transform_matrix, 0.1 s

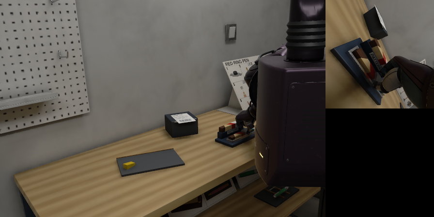R 52 -597 36, -18 -40 -90, 69 -71 17, 6, tips 12 26 104, 13 53 105, 5 37 57, -8 33 52, -17 33 47. Base. Camera 239 552 481, 12 -95 -28, -99 -11 -5
matrix: 0.703 0.687 -0.182 0.052 0.587 -0.705 -0.398 -0.597 -0.402 0.173 -0.899 0.036; gripper: 0.006; thumb: 0.012 0.026 0.104; index: 0.013 0.053 0.105; middle: 0.005 0.037 0.057; ring: -0.008 0.033 0.052; little: -0.017 0.033 0.047
base: 0.000 0.000 0.000

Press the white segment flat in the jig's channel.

matrix: 0.701 0.688 -0.187 0.052 0.590 -0.706 -0.391 -0.597 -0.401 0.164 -0.901 0.036; gripper: 0.000; thumb: 0.013 0.031 0.103; index: 0.014 0.048 0.104; middle: 0.005 0.037 0.055; ring: -0.008 0.034 0.050; little: -0.017 0.033 0.045
